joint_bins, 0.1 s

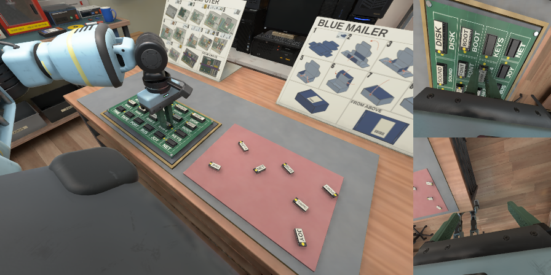R joints 152 57 -87 103 -65 115 -128, 434 -318 283, 0 0 -100, 0 -100 0, 110. L joints 130 78 -100 115 92 -90 -53, 431 410 45, 1 0 -100, -100 -1 -1, 16. Torso joints 370. Base. Head 39 46. Camera 187 50 412, 53 44 -72, 63 -77 0

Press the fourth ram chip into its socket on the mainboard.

128 129 128 129 128 128 128 255 129 128 129 129 129 126 129 19 128 128 128 128 128 128
